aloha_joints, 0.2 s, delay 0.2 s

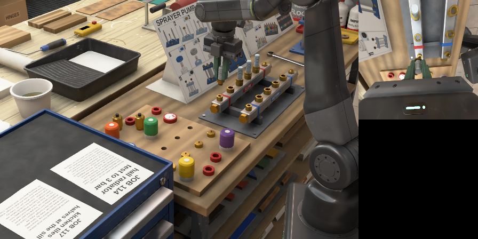R joints 37 28 80 0 73 -104, 411 -340 152, 0 1 -100, -92 38 0, 16. Torso joints 408. Base. Camera 230 1045 846, 19 -83 -53, -97 -22 0
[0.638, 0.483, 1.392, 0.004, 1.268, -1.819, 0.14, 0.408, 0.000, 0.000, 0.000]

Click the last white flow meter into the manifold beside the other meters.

[0.749, 0.544, 1.353, -0.002, 1.244, -1.929, 0.08, 0.408, 0.000, 0.000, 0.000]
